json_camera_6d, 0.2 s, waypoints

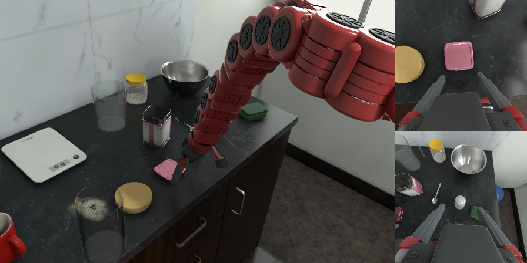R 152 -217 1173, -42 47 77, 70 -38 61, 80. L -37 122 1027, -31 64 70, 65 -40 65, 80. Camera 735, 8 -81 -58
{"right": {"position": [0.152, -0.217, 1.173], "rotation": [-0.580, -0.797, 0.170, 0.697, -0.377, 0.610], "gripper": 0.080}, "left": {"position": [-0.037, 0.122, 1.027], "rotation": [-0.697, -0.655, 0.294, 0.647, -0.395, 0.652], "gripper": 0.080}}

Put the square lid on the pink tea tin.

{"right": {"position": [0.152, -0.217, 1.174], "rotation": [-0.581, -0.796, 0.169, 0.696, -0.378, 0.610], "gripper": 0.080}, "left": {"position": [-0.037, 0.124, 1.028], "rotation": [-0.696, -0.655, 0.294, 0.647, -0.395, 0.652], "gripper": 0.080}}
